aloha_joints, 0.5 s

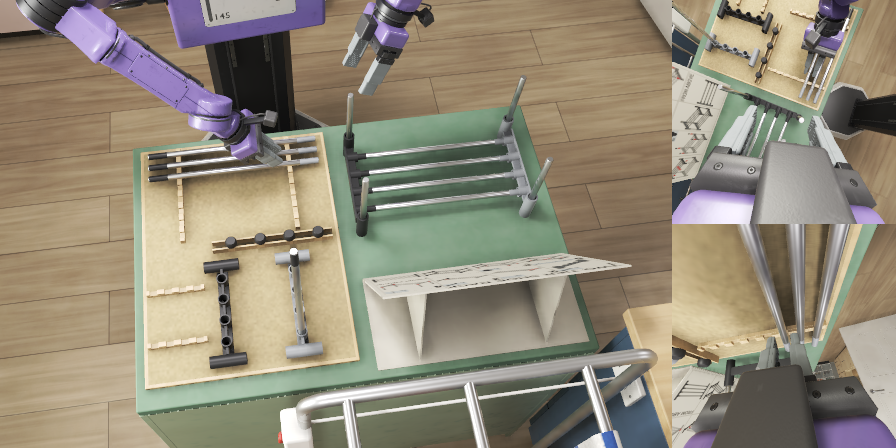R joints 135 22 35 123 -22 -19 136, 404 -13 60, 3 53 -85, -100 9 2, 19. L joints 130 67 81 119 -30 -91 -4, 426 163 304, 21 -46 -86, -98 -12 -17, 74. Torso joints 675. Base. Camera 1274 -91 1357, -46 12 -88, 23 97 1
[2.274, 1.175, 1.408, 2.082, -0.516, -1.596, -0.063, 0.79, 2.353, 0.381, 0.608, 2.139, -0.381, -0.336, 2.378, 0.21, 0.675, 0.000, 0.000, 0.000]

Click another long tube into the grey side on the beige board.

[2.274, 1.176, 1.408, 2.083, -0.516, -1.596, -0.063, 0.79, 2.283, 0.328, 0.578, 2.113, -0.409, -0.262, 2.337, 0.21, 0.675, 0.000, 0.000, 0.000]
